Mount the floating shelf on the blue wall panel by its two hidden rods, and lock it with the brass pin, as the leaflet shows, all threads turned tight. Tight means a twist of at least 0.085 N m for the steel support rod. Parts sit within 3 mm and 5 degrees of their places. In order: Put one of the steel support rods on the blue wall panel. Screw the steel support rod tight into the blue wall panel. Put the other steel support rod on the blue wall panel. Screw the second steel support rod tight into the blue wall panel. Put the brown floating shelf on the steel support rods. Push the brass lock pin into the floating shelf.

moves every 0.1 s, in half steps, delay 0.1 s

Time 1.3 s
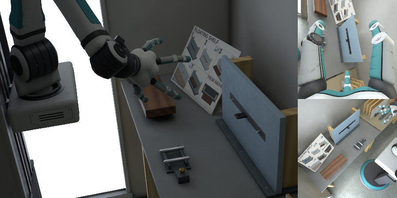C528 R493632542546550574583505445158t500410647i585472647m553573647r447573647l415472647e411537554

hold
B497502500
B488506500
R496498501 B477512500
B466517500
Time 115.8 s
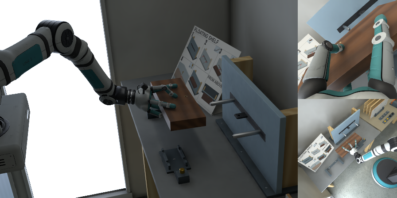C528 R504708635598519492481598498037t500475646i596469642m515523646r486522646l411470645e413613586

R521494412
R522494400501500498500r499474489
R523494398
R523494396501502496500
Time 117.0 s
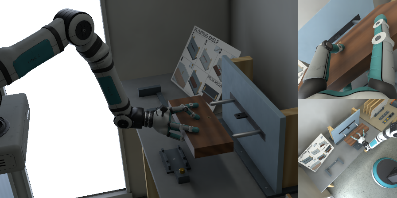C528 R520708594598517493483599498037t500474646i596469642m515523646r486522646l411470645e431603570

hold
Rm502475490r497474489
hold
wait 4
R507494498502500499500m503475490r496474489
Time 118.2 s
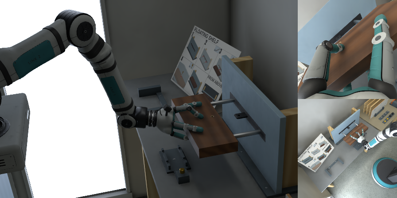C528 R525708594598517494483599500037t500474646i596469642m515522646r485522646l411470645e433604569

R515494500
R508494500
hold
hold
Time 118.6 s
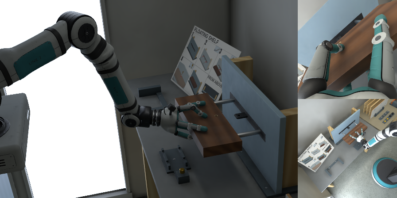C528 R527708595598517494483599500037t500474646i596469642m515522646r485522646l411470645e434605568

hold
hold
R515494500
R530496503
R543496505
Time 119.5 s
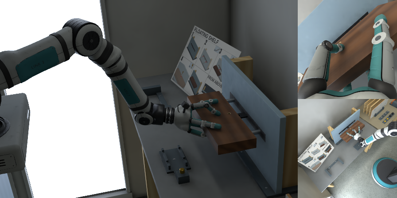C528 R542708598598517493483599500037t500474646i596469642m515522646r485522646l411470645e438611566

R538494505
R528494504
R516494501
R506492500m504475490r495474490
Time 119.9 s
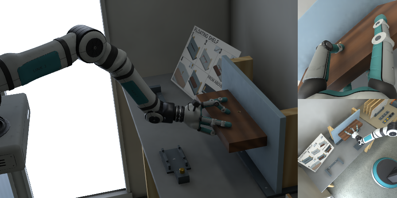C528 R548708599598517493483599500037t500474646i596469642m515522646r485522646l411470645e439615564

hold
hold
R504496499t500513494m501487496r502489496
Rt500499500m500499500r501500500
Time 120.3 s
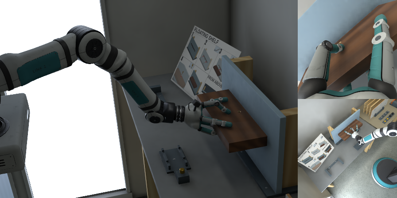C528 R548708599598517494483599500038t500474646i596469642m516523646r486522646l411470645e439615564

Rm501500500r499500500
Rt500499500m501500500r498500500
Rt500499500
Rt500499500m501499499r498499499
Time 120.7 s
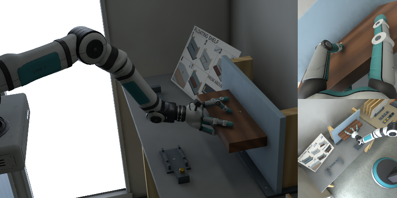C528 R549707599598516494484599500043t500472646i596469642m517526647r485525647l411471645e440615564

Rt500495500i501500499m503502499r496502499l499499499
Rt500491500i508497494m506505499r493505499l488496493
Rt500489500i512496491m508508499r490508499l484495490
Ri511496492m506506500r493506500l484496490
R497498497i509497492m502503500r497503500l487496491
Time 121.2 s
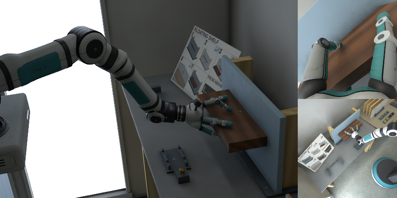C528 R549707599598516494484599500061t500462646i604466636m523531646r477531646l399467638e440615564

Ri506498495r500501501l491497493
R489498495i503499497r501500501
R471498491i504499496
R449496489i503499497l499500499
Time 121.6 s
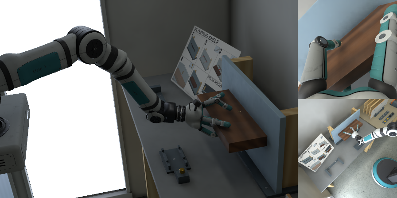C528 R547708599598516494484599500065t500460646i610464632m524533646r476533647l388463630e439614565

R429496485i503499497l499500499
R416496481499500504500
R408492478495500511500
R408488478490498518500
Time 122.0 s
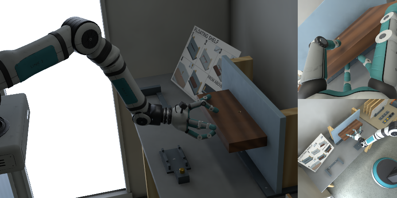C528 R532707596598519494481598499065t500460646i611464631m524533646r476533647l387463629e434603567

R412486479486498525500
R429486480486498525500
R448488486490498518500
R469494491495498511500
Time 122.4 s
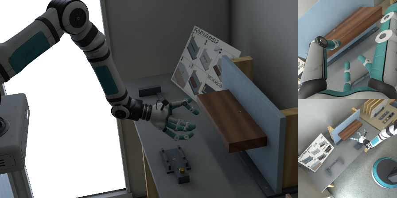C528 R514705592594534494466593490065t500460646i611464631m524533646r476533647l387463629e428589567

hold
hold
hold
hold
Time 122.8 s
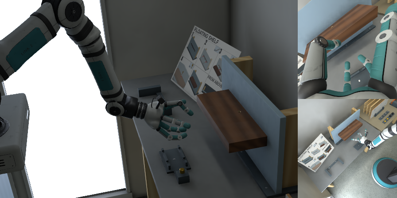C528 R512705592593537494463592488065t500460646i611464631m524533646r476533647l387463629e427588567

Rt500497501i501500498m501502501r499502500l501500501
Rt500485504i495502504m508511504r492511503l507502506
Rt500472505i485505511m519525505r481526504l517506513
Rt500460501i481506512m525534500r476533501l523508515
Rt500467497i483505509m521529496r479529497l521507512
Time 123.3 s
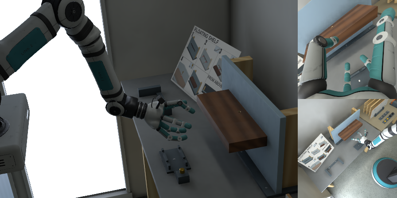C528 R512705592593537494463592488106t500439651i599468641m536549651r464549651l398467638e427588567

Rt500479496i492503503
Rt500489497i498501500r494508497
Ri502499497
hold
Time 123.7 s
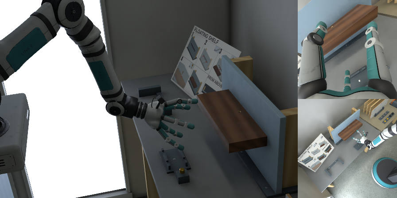C528 R512705592593537494463592488158t500410647i582474650m552572647r448572647l414472646e427588567

R496500493t500509500i499500497m498497500r501498500l504501500
R492506485t500513500i496501498m496494500r504495500l507502500
R493508483i492503499m494492500r506492500l509503500
R495504488t500508499i491503499m494492499r506492499l509503499
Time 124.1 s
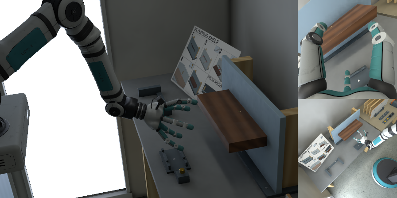C528 R511706590593537494463592488150t500419647i580474647m549568647r450568647l420474647e428588567

Rt500506500i490503500m494492500r506492500l510503500
Rt500505500i490503500m494492500r506492500l510503500
Rt500505500i490503500m494491500r506491500l510503500
Rt500505500i490504500m493491500r506491500l511504500
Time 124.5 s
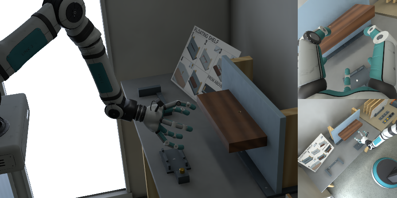C528 R511707589593537494463592488128t500427647i568478647m542558647r458558647l432478647e428588567

Rt500506500i489504500m493491500r506491500l511504500
Rt500507500i489504500m493491500r506491500l511504500
R500500500499498502500t500508500i489503500m493490500r507491500l511503500
R503502505496494505500t500508500i489503500m493490500r507491500l511503500
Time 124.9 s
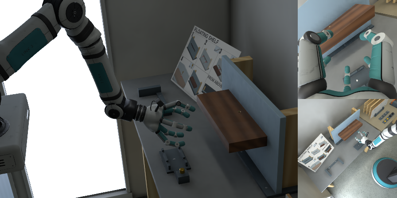C528 R511707589593537494463592488105t500435647i555482647m534547647r465547647l445482647e428588567

R505506510491488508500t500509500i489503500m493490500r507491500l511503500
R508510515488482511500t500509500i489504500m493490500r507491500l511504500
R509514519485476514500t500509500i488504500m493490500r507490500l511504500
R508516523482470518500t500510500i488504500m493490500r507490500l512504500
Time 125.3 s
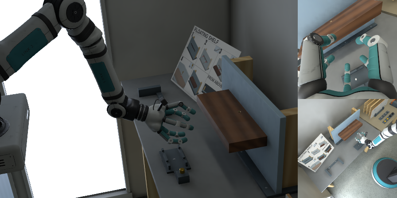C528 R513709593590543501458588477079t500446647i542486647m525535647r473537647l458486647e429588565

R508518523479464521500t500510500i488504500m493491500r507490500l512504500
R506518523475458522500t500511500i489504500m493491500r507490500l512504500
R500520519470454522500t500511500i490503500m497495500r507490500l510503500
R495520511468450524500t500511500i494502500m497495500r504495500l505502500
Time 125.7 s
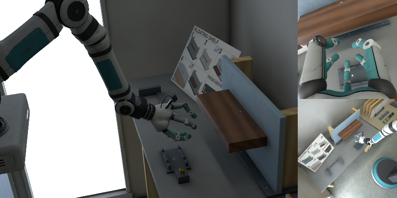C528 R514714599580558516456575450053t500459647i529491647m517524647r482525647l471491647e432585560

R491520503464446522500t500511500i496501500m497496500r503496500l504501500
R488518492462444522500t500511500r502498500
R485516481463442520500t500504498i493502497m495494497r505493497l508502497
R482512469463442520500t500501499i499500499m500499499r501499499l501500499
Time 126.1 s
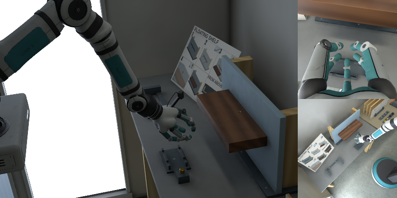C528 R512720599560575526474549417036t500472647i524492647m514520647r485520647l476492647e435582554

R481508459461442519500t500503500m501501500l499500500
R482504449461444517500t500507498i494502497m497495497r503495497l505502497
R483502440463448518500t500512496i486505493m491488493r509488493l514505493
R486500437466452517500t500500501i503499501m501502501r498502501l498499501
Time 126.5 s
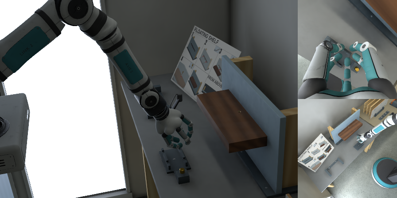C528 R507723590538590523509521403026t500477645i519494644m512516645r488516645l481494645e437579547

R488496436468458515500i507498503
R488494438473464515500r494508504
R490492443476470511500i504499502l496499502
R492492451481476509500
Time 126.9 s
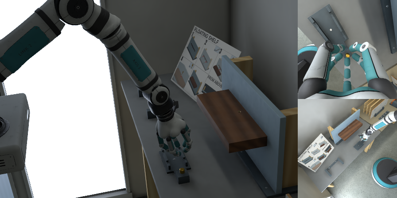C528 R504722576523597511537502407032t500476647i522493646m514519646r486519646l478492646e439577543

R495492463485482508500
R497494476490488505500
R500496487495494503500
hold
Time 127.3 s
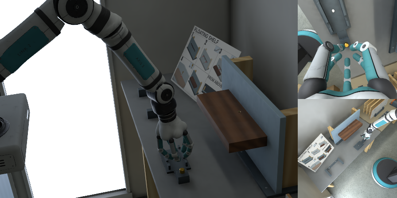C528 R503721569517598503548495413033t500476647i523493647m514520646r486519646l477492647e439577541

hold
hold
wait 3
R501512498501500504500
R502528499499500510500
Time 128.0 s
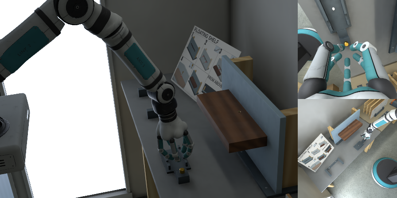C528 R504722569517599503549495413033t500476647i523493647m514520646r486519646l477492647e440578541

R506546500497500516500
R510554501497500518500
R506550500498500512500
R502536499500500506500
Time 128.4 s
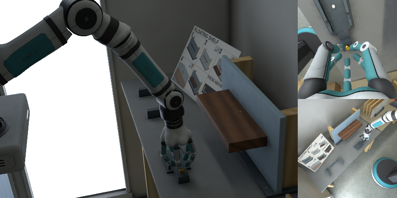C528 R505732570505600501549498413033t500476647i523493647m514520646r486519646l477492647e446590543

R499526498
R499518498
R499510498
hold
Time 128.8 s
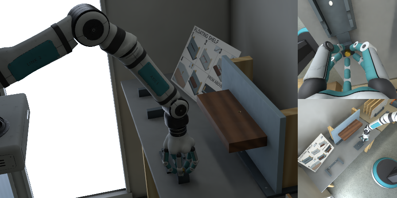C528 R505738570503600501549499413033t500476647i523493647m514520646r486519646l477492647e447594543

hold
hold
Rt500504500i497501500m498497500r502498500l504501500
Rt500508500i493502500m496495500r504495500l507502500
Rt500511500i490503500m494492500r506492500l510503500
